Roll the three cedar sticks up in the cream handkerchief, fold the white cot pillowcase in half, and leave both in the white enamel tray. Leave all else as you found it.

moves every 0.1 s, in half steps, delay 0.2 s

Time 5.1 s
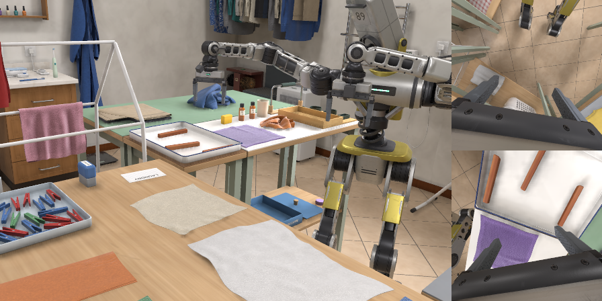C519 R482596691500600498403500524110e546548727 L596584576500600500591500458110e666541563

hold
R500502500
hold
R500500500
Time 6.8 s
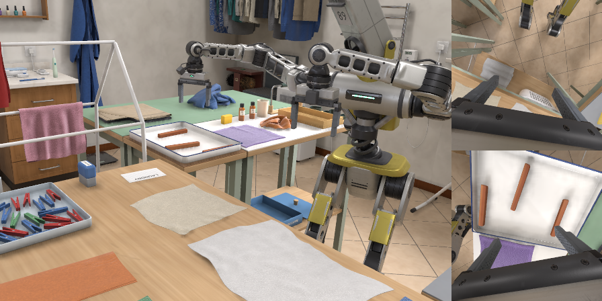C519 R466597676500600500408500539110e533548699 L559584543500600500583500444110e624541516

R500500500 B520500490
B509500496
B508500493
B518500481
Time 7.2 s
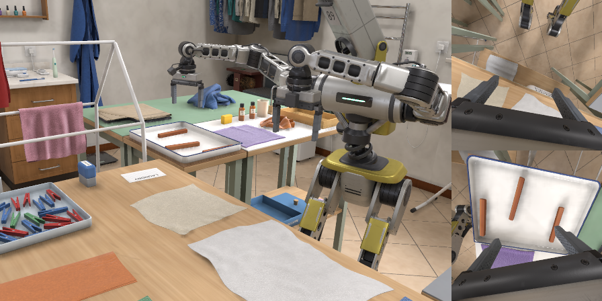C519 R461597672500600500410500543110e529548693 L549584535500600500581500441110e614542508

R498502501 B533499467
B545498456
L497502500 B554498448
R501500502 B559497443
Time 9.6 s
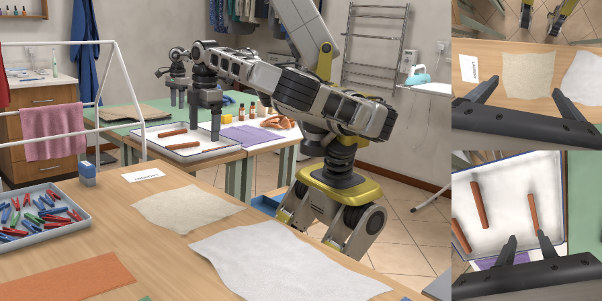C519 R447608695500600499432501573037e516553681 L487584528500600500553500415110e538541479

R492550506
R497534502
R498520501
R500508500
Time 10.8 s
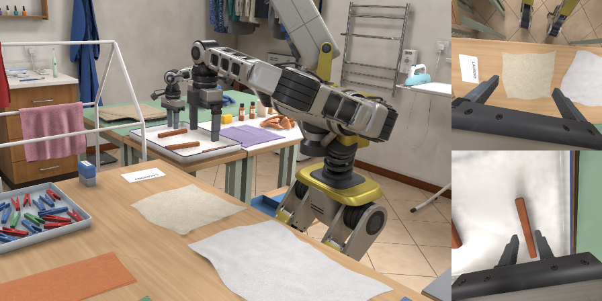C519 R444632697500600500432500573034e511557680 L487584528500600500553500415110e538541479

R500514500498500501477
hold
R500498500500500500500
hold
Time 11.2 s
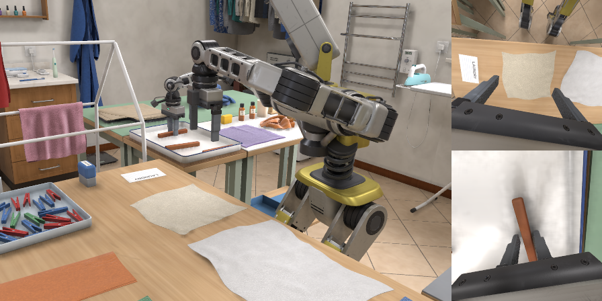C519 R444635697500600500432500573017e510558680 L487584528500600500553500415110e538541479

hold
hold
R500500500500500500490
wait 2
R500472500
R502446496e516492506
R510446473500504500500e526488509
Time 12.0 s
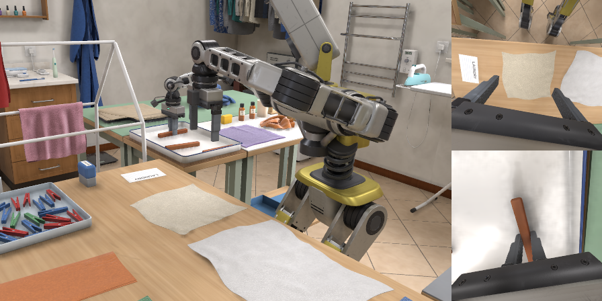C519 R443633697500600500432500573017e511557680 L487584529500600500553500415110e538541479

R515462445500508500500e530482508
R520480427500512500500e529480506
R523496415499514498500e525484504
R525502411499514498500e520488503
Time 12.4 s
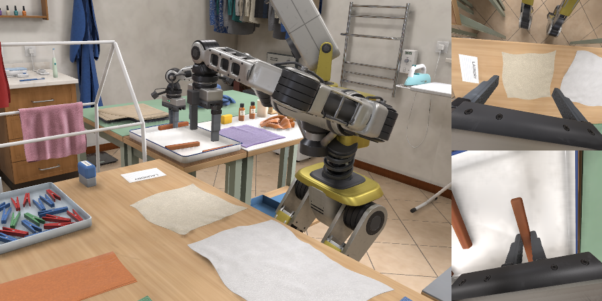C519 R446624689500600500435499576017e517554682 L487584528500600500553500415110e538541479

R525504414500512500500
R521502429498510501500
R515502448499508498500
R508502467499506498500
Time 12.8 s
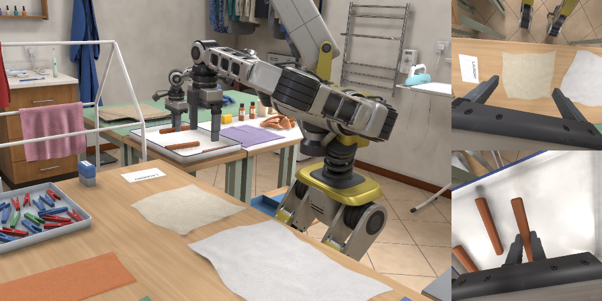C519 R451625670500600501442499582017e520551682 L487584528500600500553500415110e538541479

R505502479
hold
hold
R500500500
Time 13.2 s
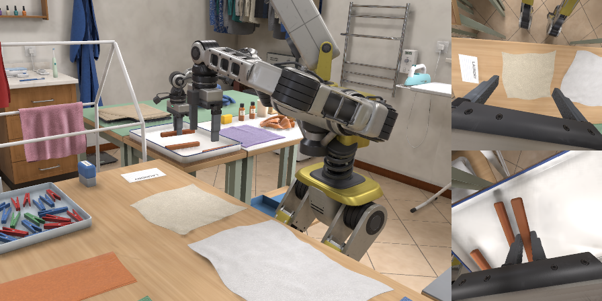C519 R453625664500600500445500584017e520551682 L487584528500600500553500415110e538541479

hold
R500502500
R502518496
R507536493
R505542494500498500500
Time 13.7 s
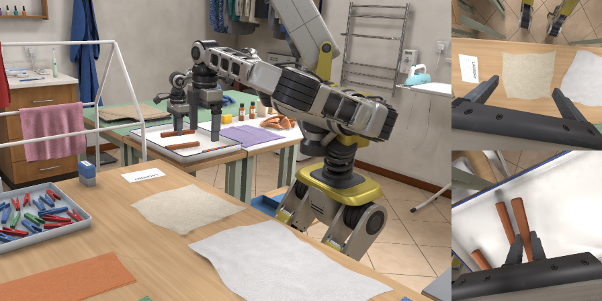C519 R453627663500600500445500584017e520551682 L487584528500600500553500415110e538541479

R502540496
R500528500
R500514500500500500510
R500502500500500500506
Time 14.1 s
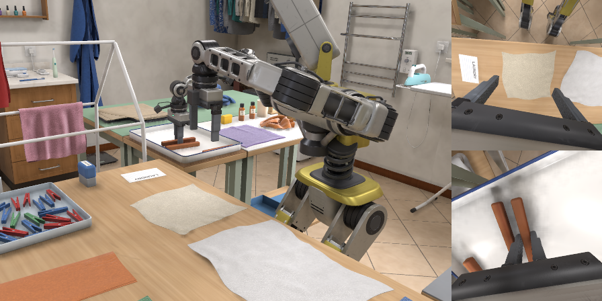C519 R454635663500600500445500583017e518552681 L487584528500600500553500415110e538541479

hold
R500496500
R500492500
R500478500
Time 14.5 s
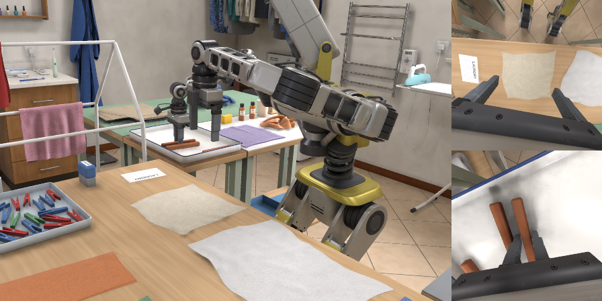C519 R454635663500600500445500583023e518552681 L487584528500600500553500415110e538541479

R502468499
R505472494
R508484487500500500540
R510496483500500500540e510502503
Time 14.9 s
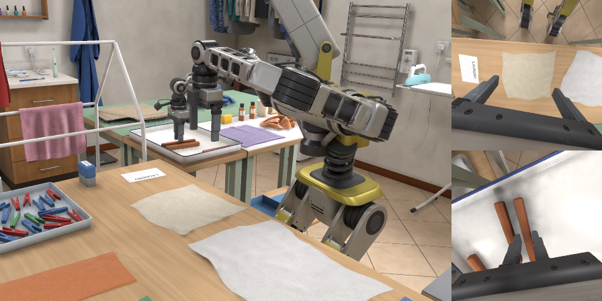C519 R455629662500600500445500583023e520551682 L487584528500600500553500415110e538541479

R511502485500500500529
R506506491
R502512496
R500524500
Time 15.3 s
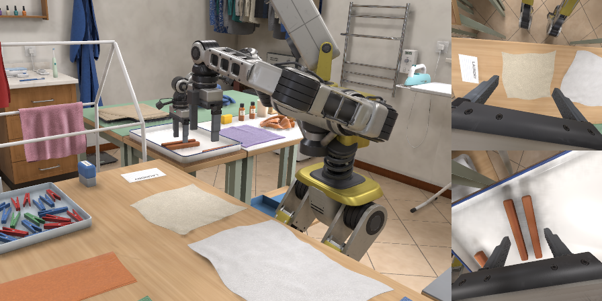C519 R456629659500600500445500583069e521551682 L487584528500600500553500415110e538541479

R500532500500500500496
R500524500
R500512500500500500463
hold
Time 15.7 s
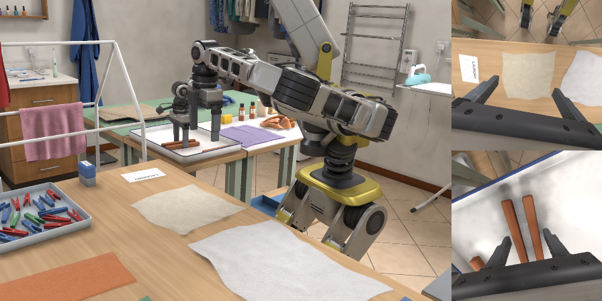C519 R456635659500600500445500583065e519552682 L487584528500600500553500415110e538541479

R500500500
R500498500
hold
R500498500500500500504
R500500500
hold
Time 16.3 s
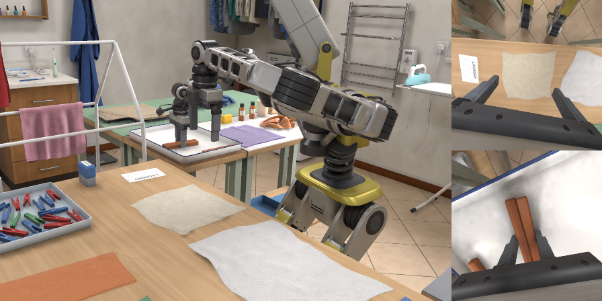C519 R456635659500600500445500583035e519552682 L487584528500600500553500415110e538541479

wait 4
R500466500
R507438500
R540444498500498500500
R577470497500494500500e575472506
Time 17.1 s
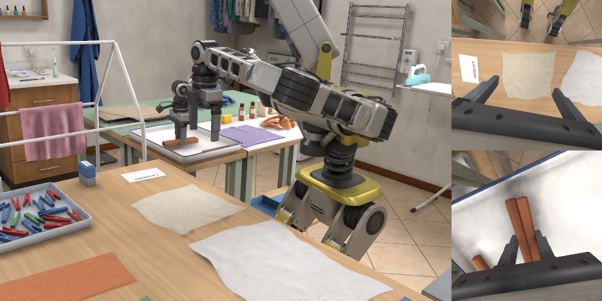C519 R457628659500600500445500583035e521550682 L487584528500600500553500415110e538541479

R598490497500492500500e590472502
R601500494500492500500e590472495
R585502496499494498500
R564502497499494498500
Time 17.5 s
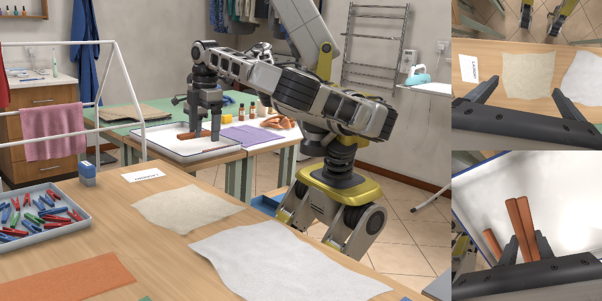C519 R479625658500600500440499580035e540543682 L487584528500600500553500415110e538541479

R540502498
R524502500
R513500501
R503500500
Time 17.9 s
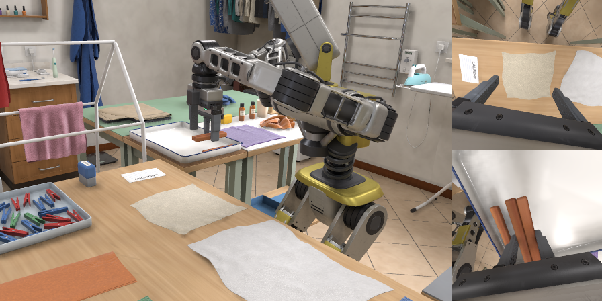C519 R487625658500600500438500579035e549541680 L487584528500600500553500415110e538541479

hold
hold
hold
hold
hold
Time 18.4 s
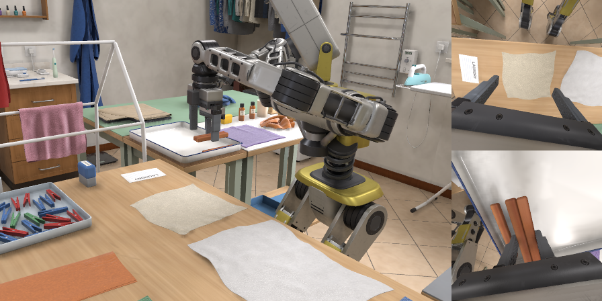C519 R487625658500600500438500579035e549540680 L487584528500600500553500415110e538541479

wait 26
R501518492500498500500
R502536486500496500500
R502544489
R502540496
R500528500
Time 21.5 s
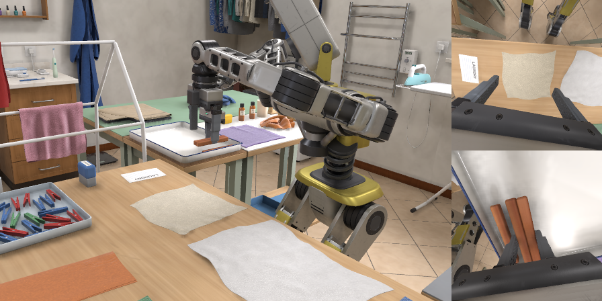C519 R487633655500600500437500577035e545542681 L487584528500600500553500415110e538541479

R500512500500500500510
R500502500500500500506
R500498500
hold
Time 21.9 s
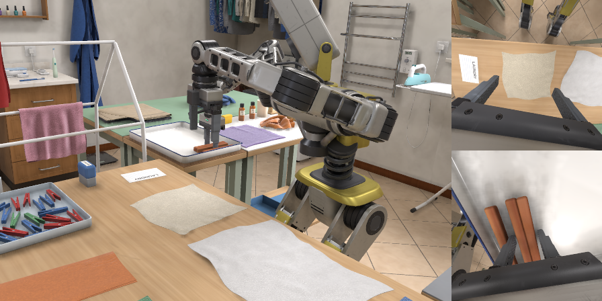C519 R487635656500600500437500577044e543542681 L487584528500600500553500415110e538541479

R500494500e508504501
R500478500e517502500
R502466499
R505472494
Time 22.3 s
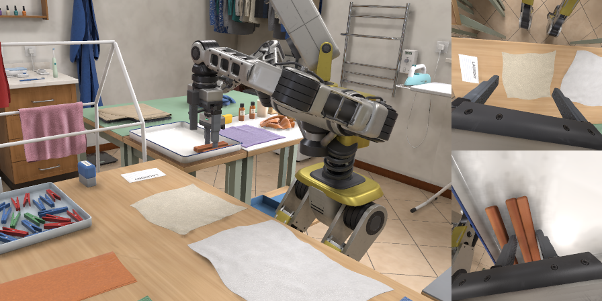C519 R487633656500600500437500578041e545543681 L487584528500600500553500415110e538541479

R507486490500500500540
R511496487500500500540
R511500487500500500525
R507506493
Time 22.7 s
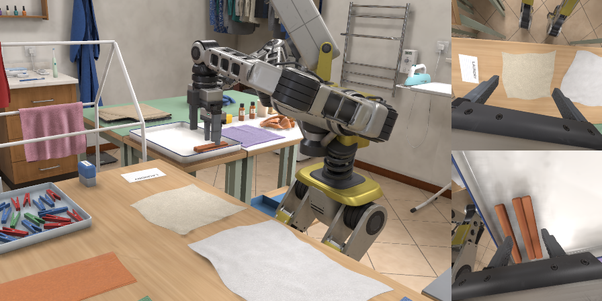C519 R489629654500600500437500577081e547541681 L487584528500600500553500415110e538541479

R503512498
R500524500
R500532500500500500496
R500524500
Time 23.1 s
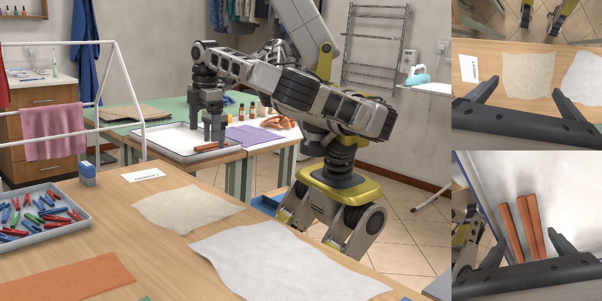C519 R490632653500600500437500578084e546541681 L487584528500600500553500415110e538541479

R500512500500500500463
R500502500
hold
hold
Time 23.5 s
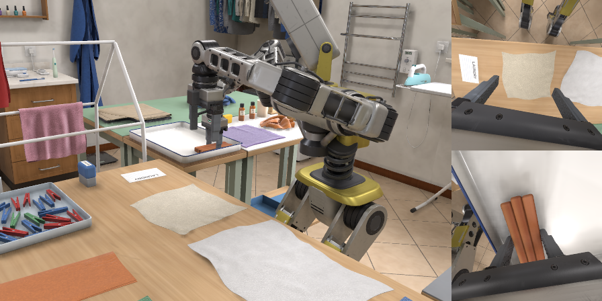C519 R490635653500600500437500578053e544542681 L487584528500600500553500415110e538541479

hold
R500498500500500500504
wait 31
R500466500
R498432497e533488491
R494414487500496500500e529490492
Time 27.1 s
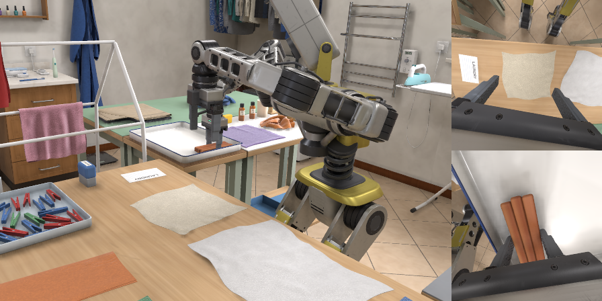C519 R490630653500600500437500578053e546541681 L487584529500600500553500415110e538541479

R483416473500488500500e505494497
R463446445500478500500
R448480419500470500500
R442496408500466500500
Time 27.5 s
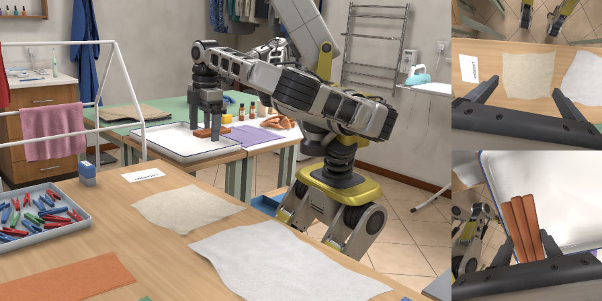C519 R486616646500600500430500572053e546540680 L487584528500600500553500415110e538541479

R446500406500466500500 L502502499500496500493
R453500403500464500500 L514510485504482499500
R464500398500462500500 L526520471509464499491
R476500394498462501500 L533526464510454500500
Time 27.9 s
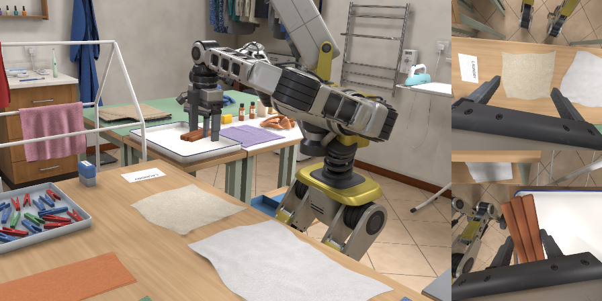C519 R473615623500600501412500547053e518548681 L489585526500600502561502421095e539542477

R486500394498462501500 L535526466509452499492
R494500394500462500500 L535524466510452497500
R500500392500462500500 L533526464512454499493
R506500391500462500500e407582404 L533526464512454499500
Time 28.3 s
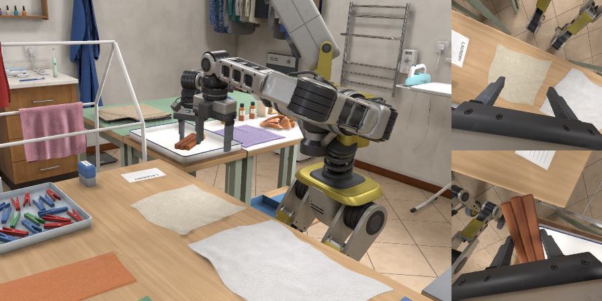C519 R470615602500600500403500523053e493567670 L495590520499600509583506445087e548546465

R509500391499462498500e420560395 L533526464509452499492
R510500390499462498500e430532388 L533526464509452499500
R510500390498462501500e442504397 L532526465510452497492
R509498391498462501500e452482397 L533524464510452497500
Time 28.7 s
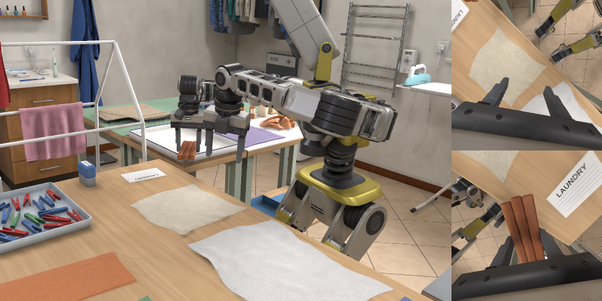C519 R472615579501600500400501495053e474581647 L503596512495599515597508478072e559550455

R509500391498462501500e460470398 L533524464509454499493
R510500393500462500500e468464400 L533524464510454500500
R508500394499462498500e479474402 L532526462512452499492
R508498394497462500500 L532526462510452497500
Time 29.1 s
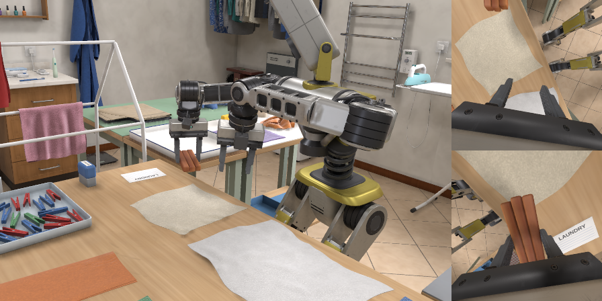C519 R474615552500600501407500463053e465575624 L511602503488597521598508520049e572553448

R510500393498462501500 L531526464509454499492
R509500391498462501500 L531524464509454499500
R508502397499464498500 L532524462509454499493
R506512422499472498500 L528522468509458499500
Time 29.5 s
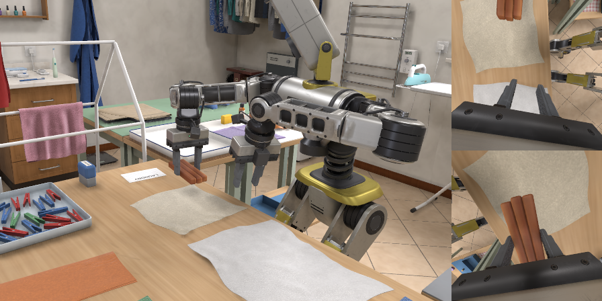C519 R476615531500600501420500440053e465573601 L517607496482596522587504550041e587558444

R505520448498482501500 L523518474507466500500
R501518470498488501500 L516512481504476499500
R500510483 L509508489503486500500
R501506492499498498500 L504504495502494499500
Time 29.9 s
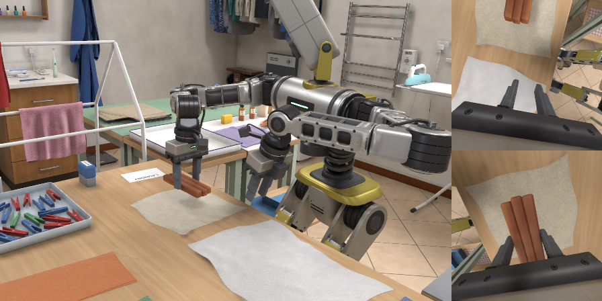C519 R477618518499600501430500428053e467574588 L522611489477595522571501571034e598561443

hold
L500500500500500500500
hold
hold
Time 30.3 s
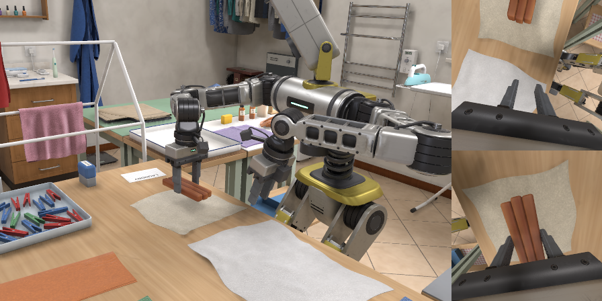C519 R477619517500600500431500427053e468574588 L523612489476595522569500573034e600561443

hold
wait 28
R502520503
R503540505500498500500
R502548503
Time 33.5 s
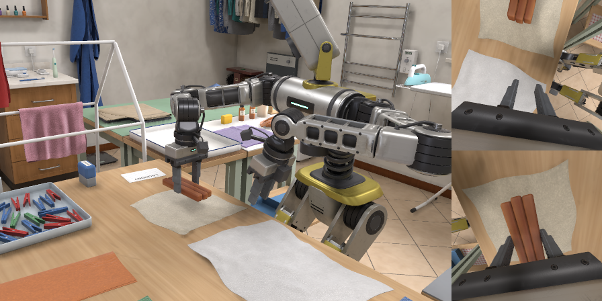C519 R477622517500600500431500427053e468575588 L523612489476595522569500573034e600561443

R501544502
R500528500
R500512500500500500511
hold
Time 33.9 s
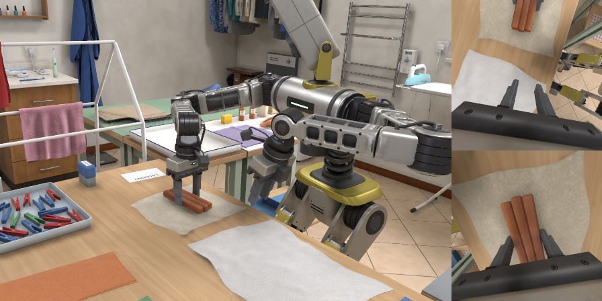C519 R477630518500600500432500427056e468579589 L523612489476595522569500573034e600561443

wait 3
R500498500
R502498499
hold
hold
